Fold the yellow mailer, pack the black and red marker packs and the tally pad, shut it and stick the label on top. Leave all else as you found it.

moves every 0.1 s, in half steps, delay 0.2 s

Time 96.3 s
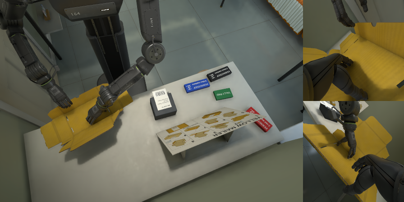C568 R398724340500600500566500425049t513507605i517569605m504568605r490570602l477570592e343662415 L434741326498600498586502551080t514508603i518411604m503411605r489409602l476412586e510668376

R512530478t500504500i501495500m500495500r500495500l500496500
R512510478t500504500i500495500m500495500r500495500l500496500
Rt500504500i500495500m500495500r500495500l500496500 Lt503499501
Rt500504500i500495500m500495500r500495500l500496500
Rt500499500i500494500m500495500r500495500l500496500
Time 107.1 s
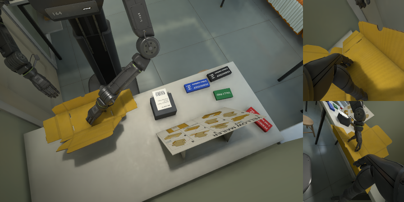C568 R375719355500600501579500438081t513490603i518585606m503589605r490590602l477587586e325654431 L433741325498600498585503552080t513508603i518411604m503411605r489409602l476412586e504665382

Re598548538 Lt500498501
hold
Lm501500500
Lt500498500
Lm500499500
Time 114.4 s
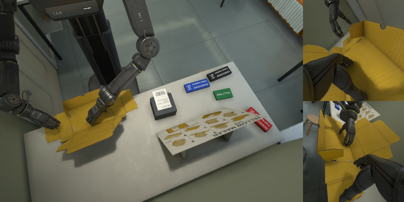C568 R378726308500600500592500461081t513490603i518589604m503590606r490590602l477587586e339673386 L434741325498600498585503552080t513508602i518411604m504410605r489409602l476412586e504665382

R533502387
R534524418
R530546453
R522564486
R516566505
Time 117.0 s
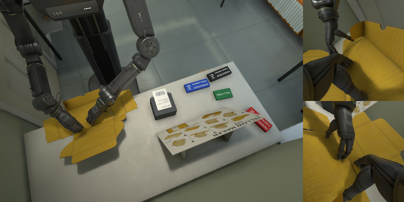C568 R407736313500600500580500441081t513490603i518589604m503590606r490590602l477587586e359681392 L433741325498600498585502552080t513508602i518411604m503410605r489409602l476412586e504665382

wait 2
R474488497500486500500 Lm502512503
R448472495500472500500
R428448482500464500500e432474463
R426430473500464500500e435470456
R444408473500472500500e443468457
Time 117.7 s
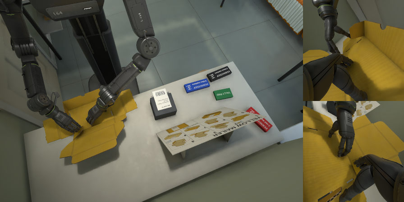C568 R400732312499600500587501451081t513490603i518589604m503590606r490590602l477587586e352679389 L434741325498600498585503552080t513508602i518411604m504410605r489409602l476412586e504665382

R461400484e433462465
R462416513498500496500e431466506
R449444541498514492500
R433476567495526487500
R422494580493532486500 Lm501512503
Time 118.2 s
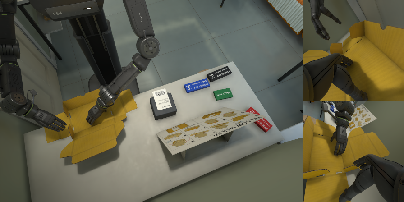C568 R390715310500600499592499461081t513490603i518589604m503590606r490590602l477587586e341673384 L433741325498600498585503552080t514508602i518411604m504410605r489409602l476412586e504665382

R415506588493534486500
R415514588493536486500e482472646
R425538583492536488500
R438566576491536491500
R448588571491536491500
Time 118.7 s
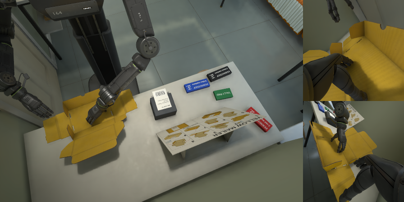C568 R374714327510599492580487441081t513490603i518589604m503590606r490590602l477587586e330667410 L433741325498600498585503552080t513508602i518411604m503410605r489409602l476412586e504665382

R454596568491536491500
R456598567491536491500e552498572
R457594562492534493500e556504557
R469566545494524496500e542504535
hold
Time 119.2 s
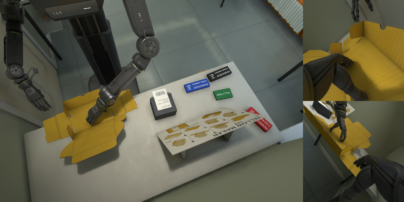C568 R363732342515597481560476424081t513490603i518589604m503590606r490590602l477587586e338665432 L433741325498600498585503552080t513508602i518411604m503410605r489409602l476412586e504665382

Lm502513502
R500502500
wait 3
Rt501500500i500501500
Rt520513502i501508497m500504499r500501500
Rt544538495i502516491m500513497r499508497l498503498 Lm503513503
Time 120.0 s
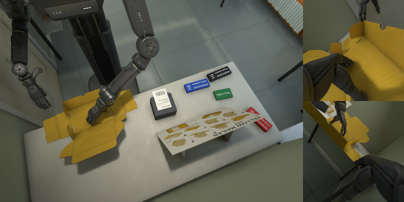C568 R360739346514597478554474420081t513490603i518589604m503590606r490590602l477587586e343665436 L433741325498600498585503552080t513508602i518411604m503410605r489409602l476412586e504665382

Rt548562479i504528480m500526490r498517492l495508495
Rt523574463i504526479m500528487r496526484l492514488
Rt491562464i503516486m500520488r497519487l492514487
Rt481537478i501506493m501511491r498510491
Rt486516490i500503496m501507493r499505495l497504496
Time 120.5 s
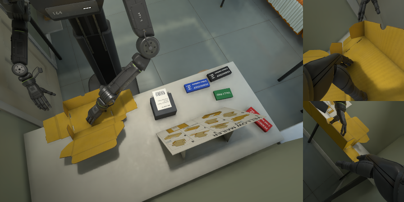C568 R360739346514597478554474420044t566561578i522617586m503620594r487613590l471596580e343665436 L433741325498600498585503552080t513508602i518411604m503410605r489409602l476412586e504665382

Rt494505497i500502498r499504496l499502497
Rt496502500l499502498
Rt498501500i500502497r500501499
Ri500502498r500501499
Ri500500499r500501499
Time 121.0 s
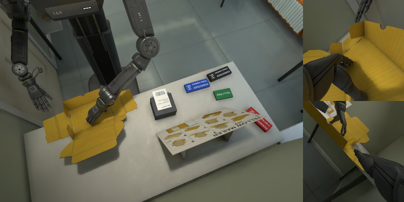C568 R360739346514597478554474420025t547587563i522621582m504629586r485622582l467603572e343665436 L433741325498600498585503552080t513508602i518411604m504410605r489409602l476412586e504665382

Rt501500500i500499501r500501498l500500499
Ri500499501
Rl500500499
Rr500501499l500500501
Rt499500500l500500501
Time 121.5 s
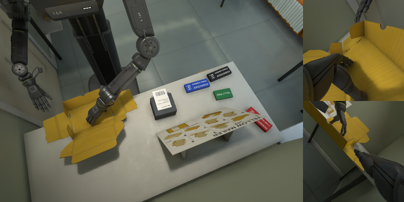C568 R360739346514597478554474420025t548587562i522620581m504629586r485621583l467603571e343665436 L433741325498600498585503552080t513508602i518411604m504410605r489409602l476412586e504665382

hold
Rr500501498l500500499 Lm502514502
hold
hold
Rr500501499
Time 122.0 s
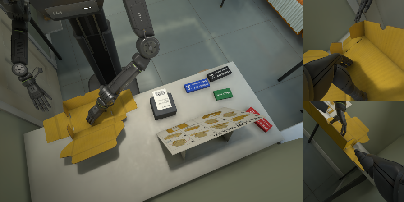C568 R360739346514597478554474420025t547587562i522620581m504629586r485622582l467603572e343665436 L433741325498600498585503552080t513508602i518411604m503410605r489409602l476412586e504665382

Rr500502498l500501498
Rr500501498
Rr500502498 Lm502514503
R500508500r500500499
R500538500
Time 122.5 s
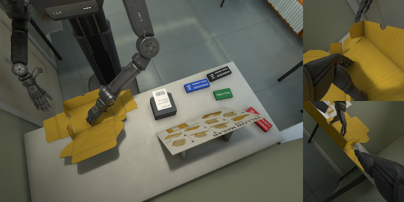C568 R360739346514597478554474420025t547587562i522620581m504629586r485622582l467602574e343665436 L433741325498600498585503552080t513509602i518411604m503410605r489409602l476412586e504665382

R501572497r500499501
R501596497
R503598492
R511572481
R517542467
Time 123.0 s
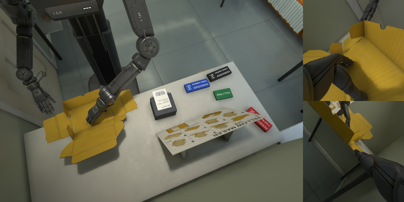C568 R360753345514597478554474420025t547587562i522620581m504629586r485622582l467602574e349672429 L433741325498600498585503552080t513508602i518411604m503410605r489409602l476412586e504665382

R519516459
R518500455
R511476465503498501500
R508454476504496503500
R507440483504494503500
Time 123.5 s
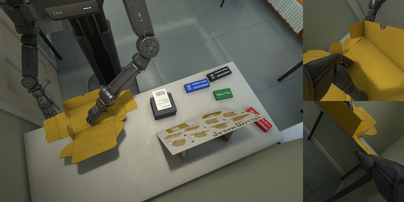C568 R363758338514597478554474420025t547587562i522620581m504629586r485622582l467602573e352676422 L433741325498600498585503552080t513508602i518411604m503410605r489409602l476412586e504665382

R512436483504492503500m499500499
R519438484506490504500
R526438485507488505500i501502497
R533444494507486505500i501503497
R540448504507486505500i501503497
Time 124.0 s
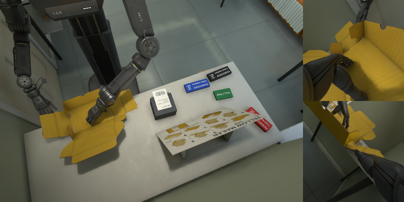C568 R366746334512598483559479422024t547587562i522619583m503628585r485622582l467602573e344672422 L433741325498600498585503552080t513509602i518411604m503410605r489409602l476412586e504665382

R549456513507486505500i501502498
R548466516507488505500i500501498
R536480513
R517490507503494501500i502502497
R506498504
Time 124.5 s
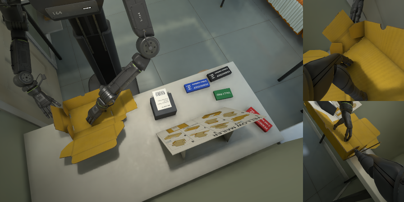C568 R375736336509599490567486427024t547587562i520620583m503629585r485622582l467603573e342670424 L433741325498600498585503552080t513509602i518411604m503410605r489409602l476412586e504665382

R501500502500498500500
Ri504503496
Ri504503495
hold
Ri504503495
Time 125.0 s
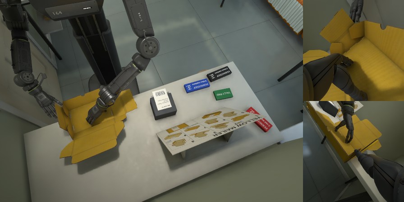C568 R375735337509599490568487428025t547587562i521620582m503629585r485622582l467603572e342670424 L433741325498600498585503552080t513509602i518411604m503410605r489409602l476412586e504665382

Ri504503495
Ri504502495
R492504497499500498500i503502494
R465520489496504497500i503503494
R434532484496508497500i502504492
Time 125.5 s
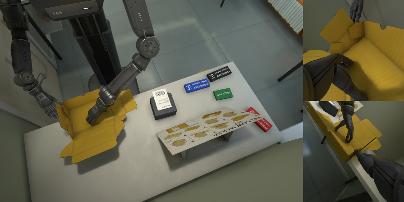C568 R375736337509599490568486428025t547587562i524621581m503629585r485622582l467603572e342670424 L433741325498600498585503552080t513509602i518411604m503410605r489409602l476412586e504665382

R415530496500506500500i501501495
R411516518i501500498e464478505
R417494544502500504500i499499502e466466531
R430480556i498498505
R456480542i498498506
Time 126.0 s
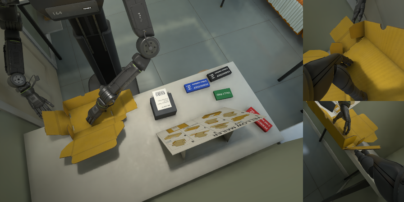C568 R359740338510599489565485426026t547587562i525623574m503629585r485622582l467603572e335666424 L433741325498600498585503552080t513509602i518411604m503410605r489409602l476412586e504665382

hold
Ri499498503
Lm502514502
hold
hold
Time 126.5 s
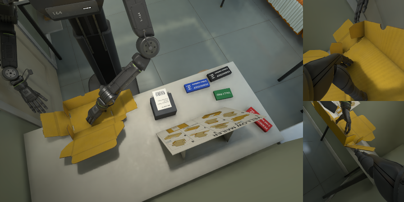C568 R353737343509599489565486426025t547587562i523621581m503629585r485622582l467603572e332662428 L433741325498600498585503552080t513509602i518411604m503410605r489409602l476412586e504665382

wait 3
Rt511493503i499499502m500499502
Rt524469515i498496505m500495504r501499501
Rt518440528i496492507m500489505r502498502l502502498
Rt489418531i496492506m500486504r503492504l505502498
Rt451415515i498494504m500488501r503491504l506502498 Lm502514503
Rt448439499l505501498
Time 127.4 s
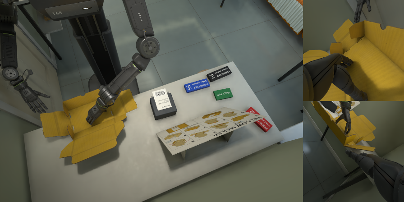C568 R353738343509599489565486426048t569558578i520616586m503622590r486621583l467603572e332662428 L433741325498600498585503552080t513509602i518411604m503410605r489409602l476412586e504665382

Rt464467490r501497501
R500500500t485487492
hold
Rt498499498
hold
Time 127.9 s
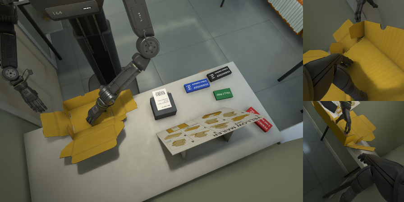C568 R353738343509599489565486426081t514469590i518610590m503610591r489611587l474604572e332662428 L433741325498600498585503552080t513509602i518411604m503410605r489409602l476412586e504665382

hold
hold
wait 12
R507490501500494500500t500502502i500497502m500498502r500497503l500500501 L502480513506498495500
R514480502500488500500t500504503m500499501r500494505l501498503 L499438516
R517470503501482502500t500502502i500497502m500498502r500499501 L496400513504496496500t500501501
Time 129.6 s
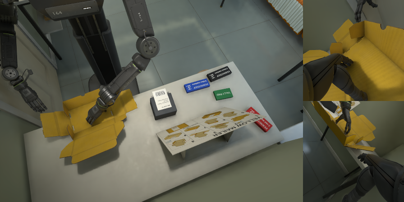C568 R353737343509599490566486426081t513469589i518609591m503610591r489610588l475604572e332662428 L433740326498600498585502552080t515508602i518411604m504412606r489409602l476412586e504665382

R519468506501482502500t500503503i500495504m500495504r500495504l501496504 L496382515502494499500t498503501m499493499
R519468506501482502500r500495504 L505398531500490500500t497503501m498488498
R521468505501482502500t500505504i500496503m500495504l500496503 L518422554500486500500m498489498
R520468503501482502500t500502502i500495504m500495504r500495503 L533454579502482499500
R520470503501482502500t500504503m500495503r500495503l500498502 L547476597502478499500
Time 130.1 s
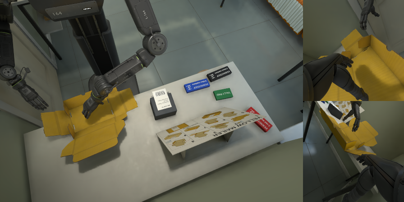C568 R357731344509599491574487434081t513474594i518603595m503605596r489603594l476597579e329660428 L433721330500600500583500556080t513511603i518411604m504414607r489409602l476412586e512662383

R519470506502482499500t500506504i500495504m500495504r500495503l500499501 L553490610500476500500m500499499
R519470506502482499500t500505503i500494504m500495503r500496503l500497502 L555494613500476500500
R519470506502484499500i500494503m500495503r500496503 L555496613500476500500
R520468503501484502500t500505502i500493504m500494503r500496503l500496503 L555496613502476499500
R520470503501482502500t500504503m500495503r500495503 L555496613502474499500
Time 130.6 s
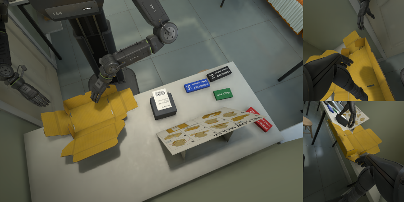C568 R361725344510599494583489445081t513481599i518596601m503597601r489596599l477592583e324657426 L443716351500600500572500569080t513511603i518411604m503411605r489409602l476412586e524664401

R523470502501480502500t500502501i500496502m500495502r500496502l500497502 L552498611500474500500e542474604
R544472489501474502500t500503502m500497502r500497501 L530514595500468500500
R570472474502468504500t500506502i500498501m500499500 L507534575500464500500
R594474459501462506500t500512504i500495502m500499500 L489548562502460499500
R604476452502458508500t500503501i500499500m500499500e515538387 L484550553502460499500
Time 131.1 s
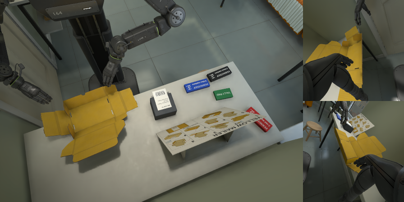C568 R369718343509600496592491461081t513487602i518589604m504590605r489590602l477588586e320656418 L453718375500600500553500585080t513511603i518411604m503410605r489409602l476412586e532661428

R611476448502456508500t500506502i500497501m500497501e531544379 L488534538500472500500
R612476448502454508500t500496499i500503499m500500501e549548375 L495518521
R617490448501454506500m500501500e557540368
R620506448500456504500e566530366
R621518448499456503500e570516364
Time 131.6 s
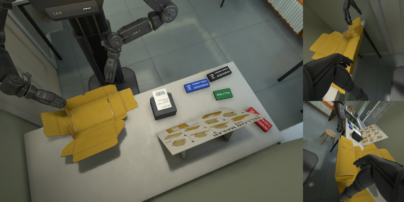C568 R390713333503600499599497490081t513492604i518588605m504589606r489590602l477588586e324663398 L451724382500600500537500593080t513511603i518411604m503410605r489409602l476412586e526665438

R616526450499458503500e575506370
R590548461499466503500e575508404
R563572475499476503500
R533600490
R514612497
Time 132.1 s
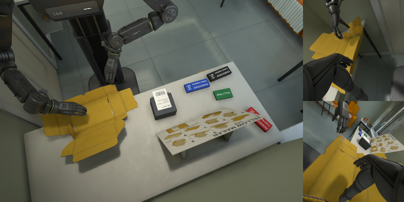C568 R414722322499600500598500521081t512489603i518589604m504590605r489590602l477588586e342668368 L451725382500600500537500593080t513511603i518411604m503410605r489409602l476412586e526665438

R503596501
R499568503
R499544503
R499532503
R499522503
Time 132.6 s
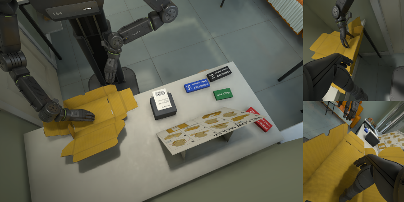C568 R416740322500600500597500523081t512489603i518589604m504590605r489590602l477588586e350671368 L451725382500600500537500593080t513511603i518411604m503410605r489409602l476412586e526665438

hold
Rm499500502
hold
Rm499500503
Rt501501501
hold
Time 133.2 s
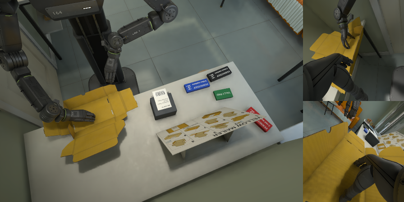C568 R416741322502600499597498523081t512489603i518589604m504589604r489590602l477588586e352672368 L451725382500600500537500593080t513511603i518411604m503410605r489409602l476412586e526665438

Rt501502501m499501503 L501500497
hold
L500500496
hold
Rm498501502
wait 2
L501532506
L498562514
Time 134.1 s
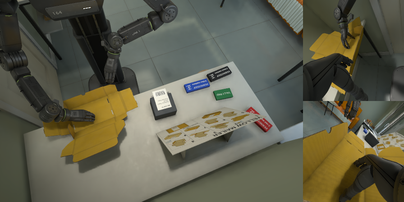C568 R416741322503600499597497523081t512489603i518589604m504589605r489590602l477588586e351672368 L451725382500600500537500593080t513511603i518411604m503410605r489409602l476412586e526665438

L495586521500498500500
L496584518
L509554495502500499500
Rt502501501m501502502 L524512468503504501500m499497500
Rm501501502 L533478445503506501500r498491498
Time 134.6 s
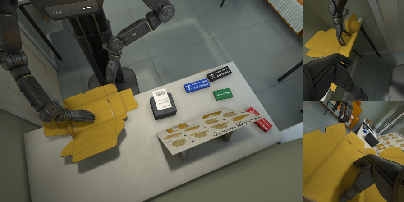C568 R416741322503600499597497523081t512490603i518589604m501590605r489590602l477588586e351672368 L450738386500600499536501593080t513511603i518411604m504413605r491416603l476412586e521668441

R500520504502498508500m503501501 L534468438503508501500m499494499r498489497e537482450
Rm505500501 L526466435m499492499r499486497e529486447
L513468433500504500500m499490499r499485496e519492448
Rm506497502 L498472429m498489498r500483495
Rt503503501m507496502 L484478428m498488498r500481495
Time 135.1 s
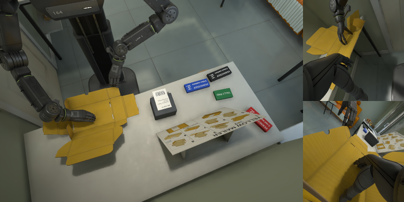C568 R416741321503600498597497523081t512488603i518589604m499593605r489590602l477588586e352672368 L456733377500600500540500592080t512511603i518411604m504417606r489420604l476412586e527665433

R497518504m505495502 L468490433504496500500r501484495
Rm506494502 L457496446502490499500m501501500
Rm506493502 L447506462500484500500m501505501r501496498
Rm506492503 L439512473500478500500r501497498
Rt501504502m506491503 L433518482500474500500m501498499r502496498
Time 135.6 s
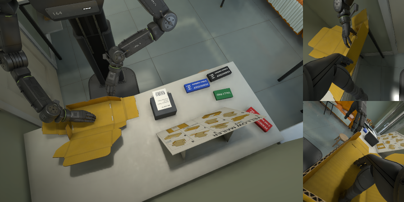C568 R416741321503600499597498523081t513488603i518589604m501594604r489590602l477588586e352672368 L451730364500600500536500593080t512511603i518411604m502410605r488405601l476412586e520670424

L429524489500474500500m500496499
Rm504493503 L428530500500474500500m500496499r503491497
Rt501504502 L437530507500474500500m500499500r504490497e422530510
L460520509r502494498e448518508
Rm502492502 L481510507500490500500r502498499e475508504
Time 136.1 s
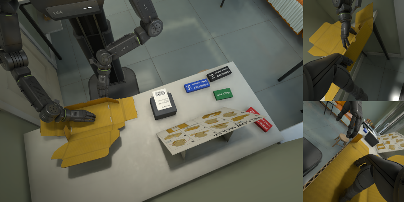C568 R416741321503600499597497523081t513489603i518589604m505591605r489590602l477588586e352672368 L437735362500600500517500599080t512511603i518411604m503410605r489407601l476412586e502679426

Lr501499499
Rt500503501m501491502 Lr500501500
Rt500503501m501491503 Lr499502500
Lr499503501
Rt500503501m501491503 Lr499503501
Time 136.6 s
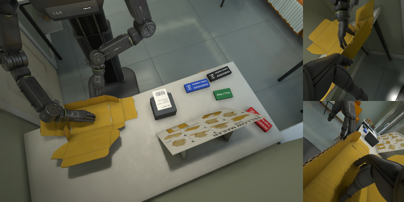C568 R416741321503600499597497523081t513490603i518589604m505591604r489590602l477588586e352672368 L433737363500600500510500599080t512511603i518411604m504410605r492404600l476412586e499680427

Rm501490503 Lr498503501
Rm500490503
Rt501501500 L521490492500510500500r499502501
Rt502500500m500489503 L552474483500526500500
Rt502499500 L582462481500538500500
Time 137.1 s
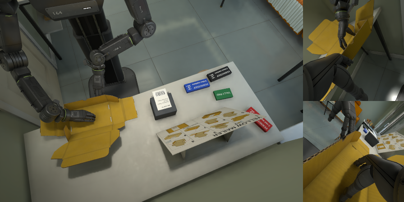C568 R416741321503600499597497523081t513490603i518589604m504591605r489590602l477588586e352672368 L433737363500600500511500599080t512511603i518411604m504410605r489409602l476412586e500680426

Rt502497499 L602460489500540500500
Rt502496499 L613464483500532500500
Rt501495498m501489504 L617468465
Rt500495498 L615470440501504502500m498497499r499498499e584436471
Rt499497498 L608470421501494502500m498497499r500499500e564444463
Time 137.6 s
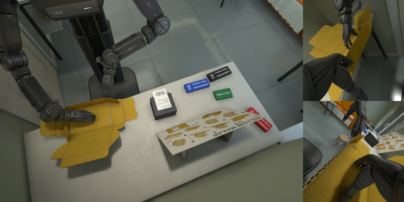C568 R417741321503600499597497523081t514487602i518589604m503590605r489590602l477588586e352672368 L452730360500600500535500594080t512511603i518411604m505414606r490411603l477412586e523669423

Rt499502501 L600476409502492499500m499498499e547454456
Rt499505503m502489503 L591482400500492500500e531464451
L579492395500494500500e517472444
Rt500504502 L570502391m500500501e504480437
Rt500505502 L547524411e490496445
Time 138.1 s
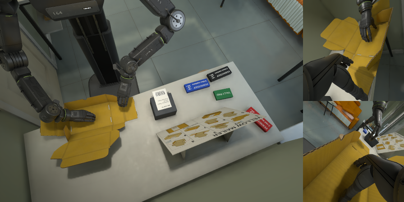C568 R417741321504600499597496523081t513486602i518589604m503590605r489590602l477588586e351672368 L474725342500600500532500595080t512511603i518411604m503410605r489409602l476412586e533659413

L519550445e475514463
Rt500505502m501488503 L495570478e463530480
Rt500505502 L484580495e458536488
Rt500506502 L479554508499502498500
L479510524499506498500
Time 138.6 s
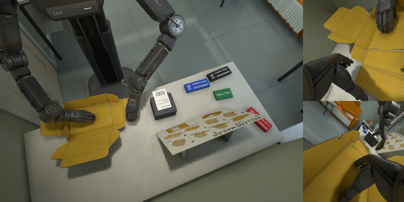C568 R417741321504600499597497523081t513487602i518589604m504590605r489590602l477588586e351672368 L481732328499600501531500595080t512511603i518411604m503410606r489409602l476412586e530660405

L474470533499508498500
Rt500506502m501487502 L467456537500510500500
L455456532500512500500
L447462524500512500500
Rt500507502 L438472515500506500500
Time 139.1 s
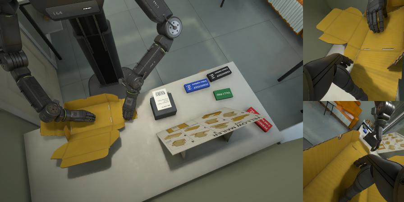C568 R417741321503600499597497523081t513488603i518589604m503590605r489590602l477588586e352672368 L475733333500600500536500593080t512511603i518411604m503410606r489409602l476412586e529662408

L430486508501498502500
L427498501501488502500
L428510494500482500500
Rt500507502 L431516488500476500500
Rm501486503 L435522482500474500500
